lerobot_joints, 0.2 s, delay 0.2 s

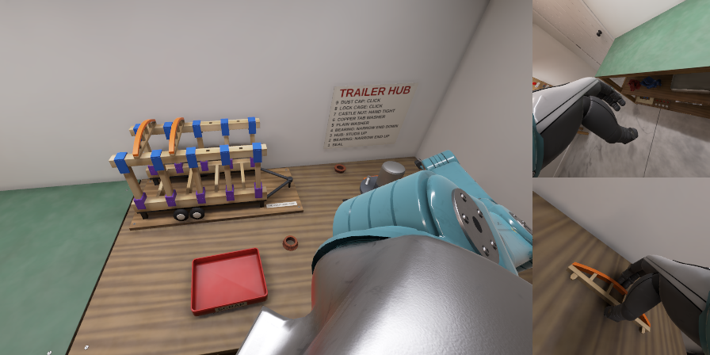R joints -45 39 72 61 20 -80 88, -146 -779 15, -2 -1 -100, -91 -42 2, 51, tips 15 13 125, 21 78 125, 4 78 125. L joints 92 81 -80 117 70 -68 40, 469 380 242, 0 0 -100, -100 0 0, 50, tips 15 -14 124, 22 -80 125, 4 -79 126. Torso joints 362. Base. Head -60 39. Camera 93 -74 570, 38 -67 -63, -87 -50 0
{"right_j1.pos": -44.9, "right_j2.pos": 38.7, "right_j3.pos": 71.8, "right_j4.pos": 61.5, "right_j5.pos": 20.5, "right_j6.pos": -80.4, "right_j7.pos": 88.0, "right_grip.pos": 53, "right_thumb_x.pos": 15.4, "right_thumb_y.pos": 12.7, "right_thumb_z.pos": 124.6, "right_index_x.pos": 21.1, "right_index_y.pos": 78.3, "right_index_z.pos": 125.3, "right_middle_x.pos": 4.1, "right_middle_y.pos": 78.3, "right_middle_z.pos": 125.0, "left_j1.pos": 92.3, "left_j2.pos": 81.1, "left_j3.pos": -79.9, "left_j4.pos": 117.2, "left_j5.pos": 70.3, "left_j6.pos": -67.5, "left_j7.pos": 39.5, "left_grip.pos": 53, "left_thumb_x.pos": 15.4, "left_thumb_y.pos": -14.0, "left_thumb_z.pos": 124.2, "left_index_x.pos": 21.6, "left_index_y.pos": -79.6, "left_index_z.pos": 125.0, "left_middle_x.pos": 4.4, "left_middle_y.pos": -79.2, "left_middle_z.pos": 125.5, "t1.pos": 362.3, "forward.pos": 0.0, "left.pos": 0.0, "turn_left.pos": 0.0, "pan.pos": -60.3, "tilt.pos": 39.1}

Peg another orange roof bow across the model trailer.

{"right_j1.pos": -44.7, "right_j2.pos": 38.8, "right_j3.pos": 71.7, "right_j4.pos": 61.0, "right_j5.pos": 20.5, "right_j6.pos": -80.1, "right_j7.pos": 87.9, "right_grip.pos": 29, "right_thumb_x.pos": 15.3, "right_thumb_y.pos": 18.0, "right_thumb_z.pos": 124.6, "right_index_x.pos": 21.1, "right_index_y.pos": 70.2, "right_index_z.pos": 125.3, "right_middle_x.pos": 4.1, "right_middle_y.pos": 71.2, "right_middle_z.pos": 124.9, "left_j1.pos": 92.3, "left_j2.pos": 81.1, "left_j3.pos": -79.9, "left_j4.pos": 117.3, "left_j5.pos": 70.2, "left_j6.pos": -67.6, "left_j7.pos": 39.6, "left_grip.pos": 52, "left_thumb_x.pos": 15.2, "left_thumb_y.pos": -13.4, "left_thumb_z.pos": 124.3, "left_index_x.pos": 21.6, "left_index_y.pos": -79.7, "left_index_z.pos": 125.0, "left_middle_x.pos": 4.4, "left_middle_y.pos": -79.7, "left_middle_z.pos": 125.1, "t1.pos": 362.3, "forward.pos": 0.0, "left.pos": 0.0, "turn_left.pos": 0.0, "pan.pos": -60.2, "tilt.pos": 39.1}
